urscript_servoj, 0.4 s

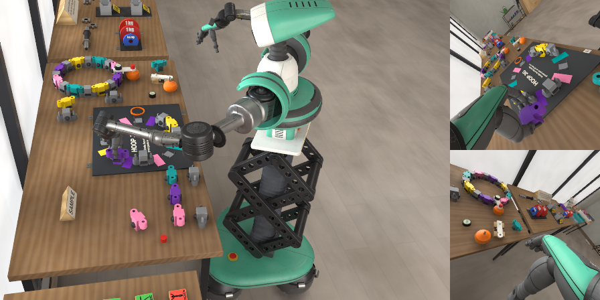R joints 121 95 -104 125 -114 76 -127, 445 -396 226, 0 1 -100, 93 -36 -1, 96, tips 15 -12 123, 21 106 124, 4 106 125, -13 107 122, -28 104 102. L joints 96 72 -97 80 126 -67 -71, 512 368 124, 0 1 -100, -34 94 1, 31, tips 15 -23 124, 23 -69 125, 6 -69 125, -10 -43 56, -22 -42 51. Torso joints 250. Base. Camera -190 1517 1187, 20 -76 -62, -95 -31 8
servoj([2.1133, 1.6582, -1.8083, 2.1837, -1.9896, 1.3352, -2.2195]) # right
rq_move(0) # right
set_thumb([0.015, -0.012, 0.123]) # right
set_index([0.021, 0.106, 0.124]) # right
set_middle([0.004, 0.106, 0.125]) # right
set_ring([-0.013, 0.107, 0.122]) # right
set_little([-0.028, 0.104, 0.102]) # right
servoj([1.6726, 1.2483, -1.6872, 1.3974, 2.1935, -1.1726, -1.2473]) # left
rq_move(174) # left
set_thumb([0.015, -0.023, 0.124]) # left
set_index([0.023, -0.069, 0.125]) # left
set_middle([0.006, -0.069, 0.125]) # left
set_ring([-0.010, -0.043, 0.056]) # left
set_little([-0.022, -0.042, 0.051]) # left
set_torso([0.250])
set_base([0.000, 0.000, 0.0000])

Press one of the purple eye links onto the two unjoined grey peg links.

servoj([2.1145, 1.6585, -1.8070, 2.1860, -1.9892, 1.3373, -2.2184]) # right
servoj([1.6609, 1.1068, -1.7376, 1.4326, 2.2219, -1.1420, -1.3204]) # left
rq_move(214) # left
set_thumb([0.017, -0.046, 0.118]) # left
set_index([0.023, -0.056, 0.122]) # left
set_middle([0.005, -0.058, 0.121]) # left
set_ring([-0.011, -0.043, 0.055]) # left
set_base([0.000, 0.000, 0.0001])
